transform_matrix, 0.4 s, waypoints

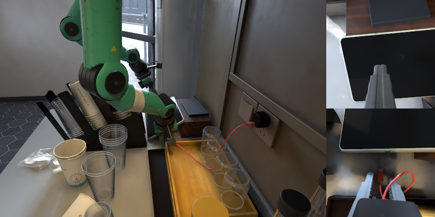R 150 -5 18, 13 41 -91, 99 0 14, 26. L 143 201 116, 49 0 -87, 0 -100 0, 0. Base. Camera 39 -666 520, 12 88 -46, 99 -13 2
right matrix: -0.058 0.990 0.127 0.150 0.914 0.001 0.405 -0.005 0.401 0.140 -0.905 0.018; gripper: 0.026
left matrix: 0.872 0.001 0.489 0.143 -0.001 -1.000 0.003 0.201 0.489 -0.003 -0.872 0.116; gripper: 0.000
base: 0.000 0.000 0.000

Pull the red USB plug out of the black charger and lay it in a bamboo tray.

right matrix: -0.057 0.990 0.131 0.147 0.915 -0.001 0.403 -0.009 0.399 0.143 -0.906 0.029
left matrix: 0.865 0.001 0.502 0.147 0.016 -1.000 -0.026 0.194 0.501 0.030 -0.865 0.120; gripper: 0.040
